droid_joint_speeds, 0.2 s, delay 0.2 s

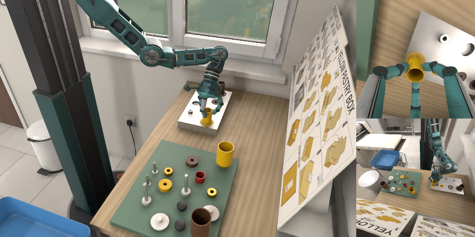R joints -33 35 57 -34 -113 -62, 482 196 102, 0 0 -100, 5 100 0, 34, tips 0 -25 152, 21 12 152, -22 13 152. Torso joints 840. Base. Camera 793 -720 810, -35 71 -61, 90 44 -1

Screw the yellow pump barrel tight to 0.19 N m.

[-0.04, -0.11, 0.19, -0.17, 0.20, -0.48, 0.77, 0.000, -0.051, 0.016, 0.051, 0.030, 0.022, -0.051, 0.035, 0.021, 0.000, 0.000, 0.000, 0.00]
